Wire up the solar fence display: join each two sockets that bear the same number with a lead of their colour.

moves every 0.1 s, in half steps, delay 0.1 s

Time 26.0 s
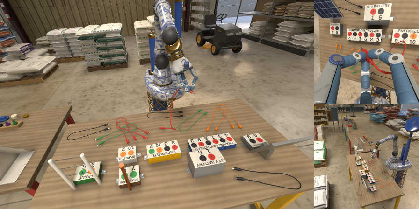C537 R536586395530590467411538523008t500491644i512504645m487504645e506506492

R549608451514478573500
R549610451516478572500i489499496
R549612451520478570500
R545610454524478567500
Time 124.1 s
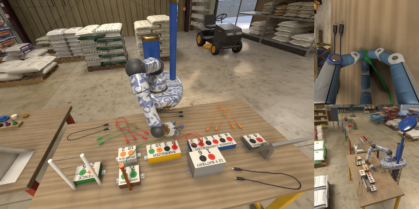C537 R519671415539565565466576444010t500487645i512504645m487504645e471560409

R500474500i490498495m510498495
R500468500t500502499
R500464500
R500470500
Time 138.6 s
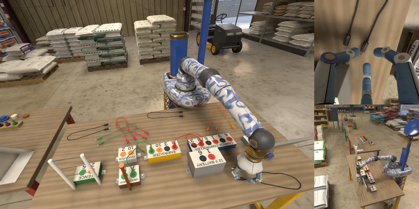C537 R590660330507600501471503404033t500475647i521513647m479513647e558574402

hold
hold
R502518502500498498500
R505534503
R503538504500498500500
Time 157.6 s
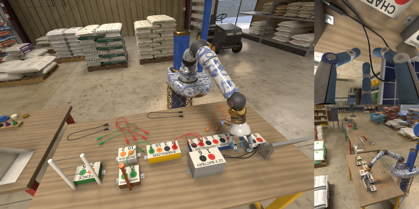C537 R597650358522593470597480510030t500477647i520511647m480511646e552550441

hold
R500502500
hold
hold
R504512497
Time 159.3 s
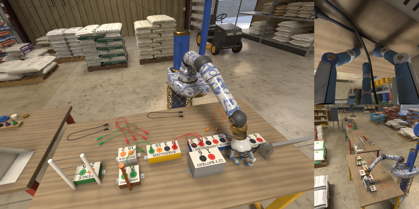C537 R602669352523592470597479510030t500477647i520511647m480511646e558569434

R500500500
Rt500502500i498499500m501500500
Rt500506500i496497500m504498500
Ri496497500
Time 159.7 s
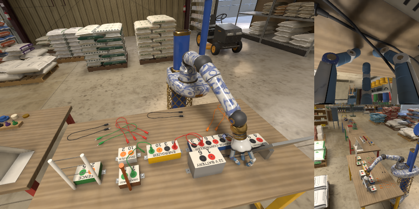C537 R602669352523592470597479510028t500478647i519511647m480511646e558569434

Rt500506500i495497500m504498500
Rt500506500i495497500m504498500
Rt500506500i495497500m504498500
Rt500506500i495497500m504498500
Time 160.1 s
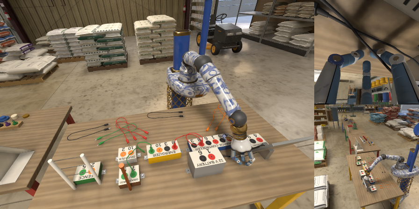C537 R602669352523592469597479510015t500486647i513507647m485509647e558569434

Rt500506500i495497500m504497500
Rt500506500i495497500m504497500
Rt500506500i495497500m504497500
Rt500506500i494497500m505498500
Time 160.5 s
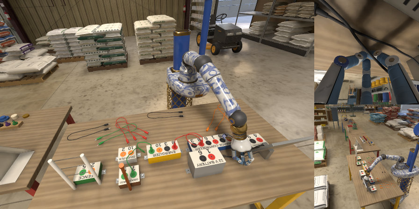C537 R602669352523592469597479510003t500493647i508505648m489506647e558569434

Rt500506499i493496499m505498500
Ri492495498m506497499
Rm506496499
Rm507496499
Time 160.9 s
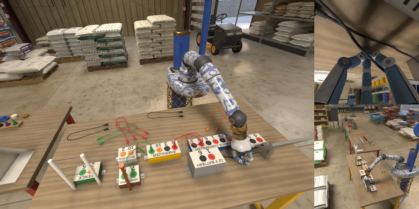C537 R602669352523592469597479510000t500495649i506505650m492505648e558569434

Ri494495497m508495498
Rt500509496i490493494m508495495
Rt500512494i486491491m511493492
hold
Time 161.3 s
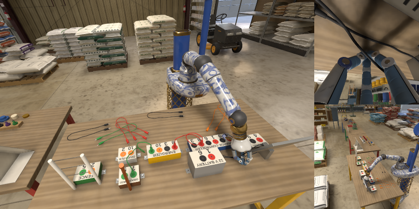C537 R602669352523592469597479510000t500494649i506504650m493504649e558569434

R498496500
R498490502i487491492
R497480507
R493472509
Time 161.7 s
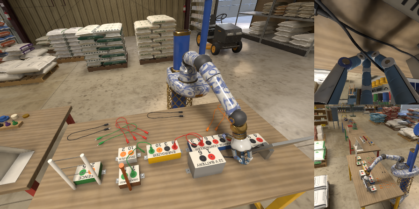C537 R602668352523592469597479510000t500495649i506504649m493504648e557568434

R492468512
R492468512
R492466512
R491462510
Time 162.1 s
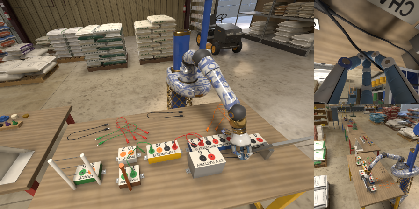C537 R600661355523592469597479510000t500495649i506504649m493504648e556561436

R491454510
R491448510
R490444510
R490444510
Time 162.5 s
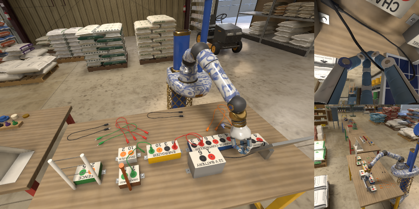C537 R598651357523592469597479510000t500495649i506504649m493504648e553554439

R491444510500498500500
R491446508
R493456505
R497472505
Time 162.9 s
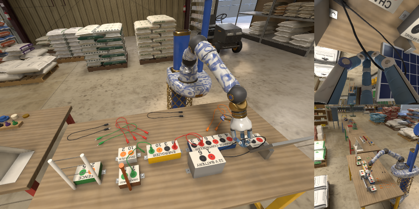C537 R596639358523592469597479511000t500495649i506504649m493504648e551546444

R498486502
hold
R498498500
hold
hold
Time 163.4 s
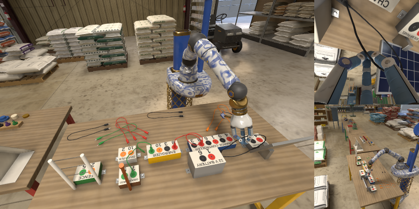C537 R596636359523592469597479511000t500495649i506504649m493504648e550544445

hold
R498488500
R496472501498500500500
R494450503496502501500
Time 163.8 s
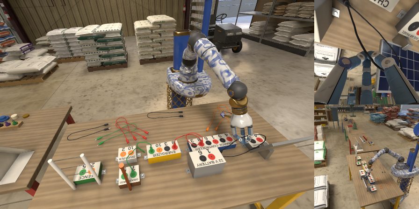C537 R596635359523592469597479511000t500495649i506504649m493504648e550543445

R492432503496502501500
R490416504494500501500
R489408504494500501500
R489406506494500501500
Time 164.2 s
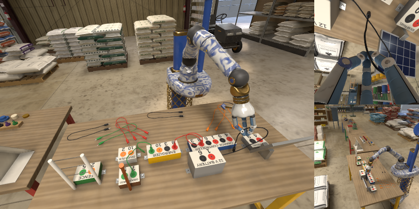C537 R594619359523591465597480511000t500495649i506504649m493504648e549536451

R490408504494500501500
R490408504494502501500
R490410504494502501500
R490416504494500501500
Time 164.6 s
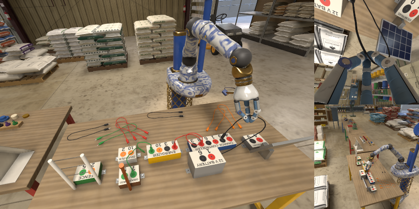C537 R591599360522589461598481511000t500495649i506504649m493504648e548528458

R492426503494500501500
R494432503494502501500
R496438503492502501500
R496440503492502501500
